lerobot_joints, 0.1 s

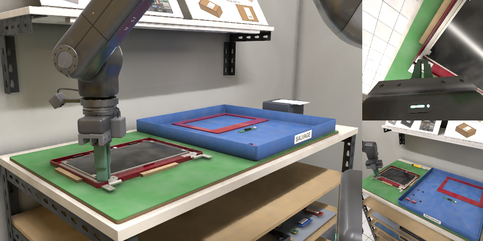R joints -8 52 83 0 45 -10, 592 11 828, 0 0 -100, 31 -95 0, 6. Torso joints 462. Base. Camera 179 532 1064, 42 -89 -20, -91 -42 0
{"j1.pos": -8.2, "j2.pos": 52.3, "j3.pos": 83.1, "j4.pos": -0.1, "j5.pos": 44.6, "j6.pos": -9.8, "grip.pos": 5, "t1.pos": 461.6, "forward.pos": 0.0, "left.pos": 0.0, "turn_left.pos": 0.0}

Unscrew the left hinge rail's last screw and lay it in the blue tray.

{"j1.pos": -8.2, "j2.pos": 52.3, "j3.pos": 83.2, "j4.pos": -0.2, "j5.pos": 44.6, "j6.pos": -36.8, "grip.pos": 0, "t1.pos": 461.7, "forward.pos": 0.0, "left.pos": -0.1, "turn_left.pos": 0.0}
